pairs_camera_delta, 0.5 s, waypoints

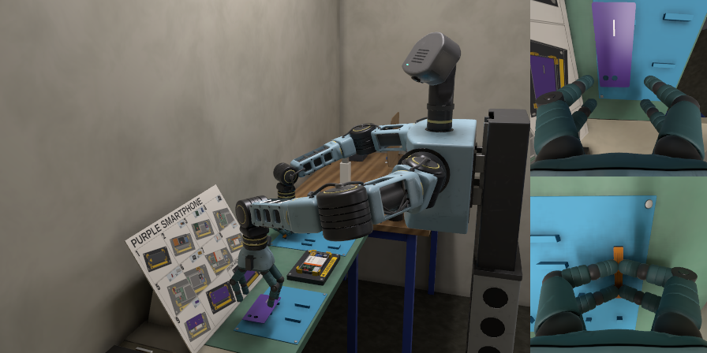R 78 203 1749, 4 96 29, -92 -7 39, 0, tips 19 -8 109, 19 8 109, -19 7 109, -19 -8 109. L -18 292 1245, 4 96 29, 93 7 -35, 63, tips 19 40 131, 19 -40 131, -19 -40 131, -19 40 131. Base. Camera 1512, -4 -96 -29

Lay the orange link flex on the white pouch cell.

R: position x=+55 y=+24 z=-185 rotation rx=+0.1 ry=+0.0 rz=+0.1 thumb thumb_x=+0 thumb_y=+4 thumb_z=-3 index index_x=+0 index_y=-6 index_z=-4 middle middle_x=+0 middle_y=-6 middle_z=-4 ring ring_x=+0 ring_y=+6 ring_z=-5 | L: position x=+0 y=+0 z=+0 grip=+1 thumb thumb_x=+0 thumb_y=-1 thumb_z=+0 index index_x=+0 index_y=+0 index_z=+0 middle middle_x=+0 middle_y=+0 middle_z=+0 ring ring_x=+0 ring_y=+0 ring_z=+0 | base forward=+0 left=+0 turn_left=+0.0
